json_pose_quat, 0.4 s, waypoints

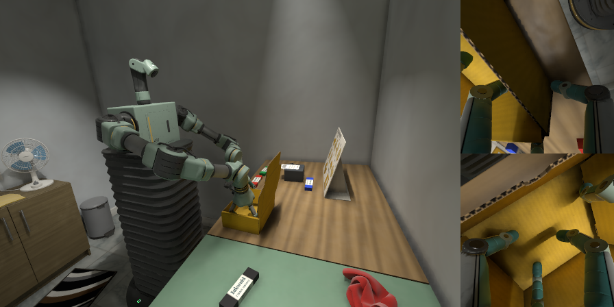R 523 -8 22, 1 26 -96, 88 46 14, 70, tips 0 -43 145, 37 22 145, -37 22 145. L 471 139 18, 26 -1 -97, -97 2 -26, 49, tips 0 33 141, 31 -17 143, -26 -15 141. Base. Camera 836 -792 561, -41 87 -28, 91 41 -7
{"right": {"position": [0.523, -0.008, 0.022], "rotation": [0.064, -0.504, -0.853, -0.117], "gripper": 0.070, "thumb": [0.000, -0.043, 0.145], "index": [0.037, 0.022, 0.145], "middle": [-0.037, 0.022, 0.145]}, "left": {"position": [0.471, 0.139, 0.018], "rotation": [0.090, -0.693, 0.709, -0.096], "gripper": 0.049, "thumb": [0.000, 0.033, 0.141], "index": [0.031, -0.017, 0.143], "middle": [-0.026, -0.015, 0.141]}, "base": [0.000, 0.000, 0.000]}

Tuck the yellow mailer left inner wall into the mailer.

{"right": {"position": [0.521, -0.011, 0.004], "rotation": [0.068, -0.507, -0.851, -0.121], "gripper": 0.080, "thumb": [0.000, -0.044, 0.147], "middle": [-0.052, 0.021, 0.147]}, "left": {"position": [0.472, 0.140, 0.015], "rotation": [0.090, -0.692, 0.710, -0.095], "thumb": [0.000, 0.033, 0.139], "index": [0.028, -0.016, 0.141], "middle": [-0.027, -0.016, 0.140]}}
